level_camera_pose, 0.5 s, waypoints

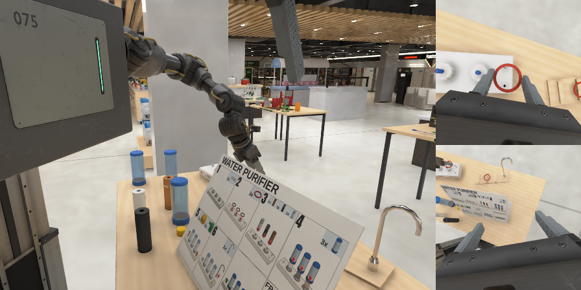R 123 -5 235, 32 86 39, 78 0 -63, 110. L 145 354 952, 46 86 20, 40 0 -92, 58. Base. Camera 480, 0 26 97, 100 0 0
R531499309532586539578500437110 L536588488546586520540500408058 B500500500

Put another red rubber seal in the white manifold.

L520593518544586526552500414043
